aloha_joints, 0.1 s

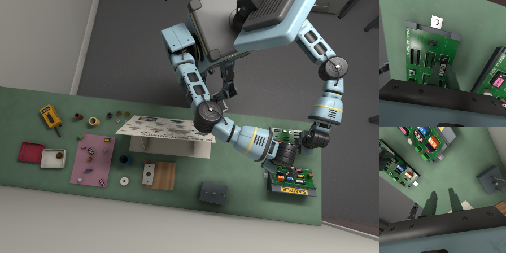R joints 125 9 -105 56 -70 89 14, 604 -84 230, 0 0 -100, 51 -86 0, 29. L joints 106 19 -107 60 -83 73 100, 610 163 38, 0 0 -100, 86 -51 0, 14. Torso joints 465. Base. Camera 555 -433 1302, -21 9 -97, 40 92 0
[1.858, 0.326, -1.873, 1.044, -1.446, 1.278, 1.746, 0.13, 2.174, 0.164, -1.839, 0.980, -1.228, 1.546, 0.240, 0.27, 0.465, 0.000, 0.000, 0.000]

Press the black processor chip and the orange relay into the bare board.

[1.858, 0.326, -1.873, 1.042, -1.446, 1.278, 1.745, 0.27, 2.172, 0.163, -1.839, 0.979, -1.228, 1.546, 0.240, 0.27, 0.465, 0.000, 0.000, 0.000]
